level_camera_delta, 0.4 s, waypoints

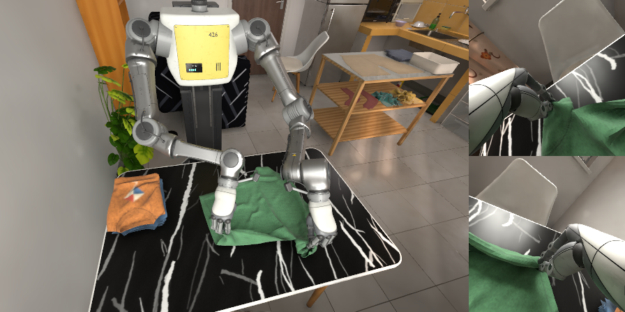R -2 674 378, -4 99 -14, -23 -14 -96, 0, tips 18 44 134, 26 55 136, 4 52 134, -11 51 131. L 277 669 340, 1 100 -5, -22 5 97, 0, tips 20 -55 131, 29 -62 138, 5 -43 129, -11 -50 131. Base. Camera 1461, 3 67 74, 100 -4 0

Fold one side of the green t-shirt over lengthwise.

R495494474498483499501t506543473i492473485m501488493r500500500 L492474522493498499500t504469478i490533484m501501500r500498500 B500500500
